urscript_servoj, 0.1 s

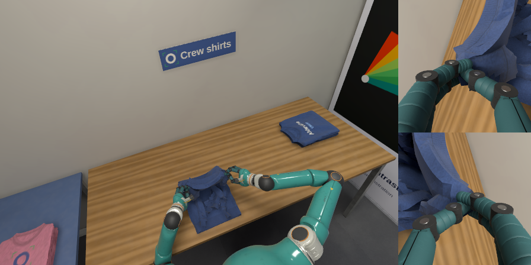R joints 90 87 -48 140 42 -52 96, 542 -124 212, 80 46 -39, 54 -25 81, 0, tips 0 0 144, 12 -3 145, -12 9 149. L joints 64 30 2 138 -143 96 -132, 545 115 207, 80 -45 -40, -55 -26 -79, 0, tips 0 3 145, 12 2 146, -12 -9 149. Torso joints 361. Base. Camera -124 170 1185, 72 -18 -67, -34 -93 -11
servoj([1.5728, 1.5176, -0.8358, 2.4363, 0.7405, -0.9039, 1.6676]) # right
rq_move(255) # right
set_thumb([0.000, 0.000, 0.144]) # right
set_index([0.012, -0.003, 0.145]) # right
set_middle([-0.012, 0.009, 0.149]) # right
servoj([1.1217, 0.5268, 0.0352, 2.4008, -2.4965, 1.6805, -2.2972]) # left
rq_move(255) # left
set_thumb([0.000, 0.003, 0.145]) # left
set_index([0.012, 0.002, 0.146]) # left
set_middle([-0.012, -0.009, 0.149]) # left
set_torso([0.361])
set_base([0.000, 0.000, 0.0000])

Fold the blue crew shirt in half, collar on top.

servoj([1.5728, 1.5201, -0.8347, 2.4380, 0.7410, -0.9034, 1.6684]) # right
set_thumb([0.000, 0.014, 0.137]) # right
set_index([0.012, -0.012, 0.140]) # right
set_middle([-0.012, -0.008, 0.141]) # right
servoj([1.1227, 0.6708, -0.0345, 2.4017, -2.4444, 1.5859, -2.1774]) # left
set_thumb([0.000, -0.013, 0.137]) # left
set_index([0.012, 0.011, 0.141]) # left
set_middle([-0.012, 0.010, 0.141]) # left
set_base([0.000, 0.000, 0.0003])
